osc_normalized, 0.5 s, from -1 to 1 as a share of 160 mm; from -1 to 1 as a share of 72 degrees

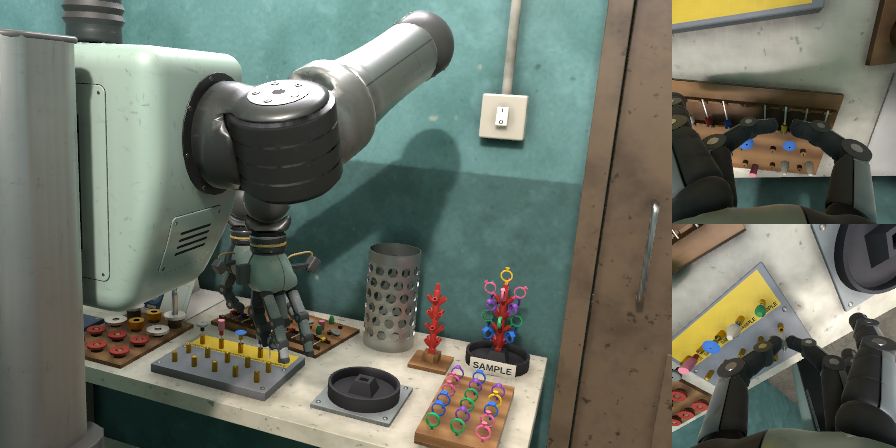R 353 -78 76, -5 -8 -100, -49 -87 9, 2, tips 0 -11 145, 23 79 145, 0 9 146, -23 79 145. L 532 71 32, -1 -5 -100, 18 98 -5, 12, tips 0 16 129, 23 -102 129, 0 -14 131, -23 -103 129. Base. Camera -531 -540 500, 91 36 -22, 38 -92 5

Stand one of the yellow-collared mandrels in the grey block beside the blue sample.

[0.001, 0.003, -0.063, 0.000, 0.000, 0.000, 1.00, 0.000, 0.000, 0.000, 0.000, 0.000, 0.000, 0.000, 0.000, 0.000, 0.000, 0.000, 0.000, 0.000, 0.000, 0.000, 0.000, 0.000, 0.000, 0.81, 0.000, 0.000, 0.000, 0.000, 0.000, 0.000, 0.000, 0.000, 0.000, 0.000, 0.000, 0.000, 0.000, 0.000, 0.000]
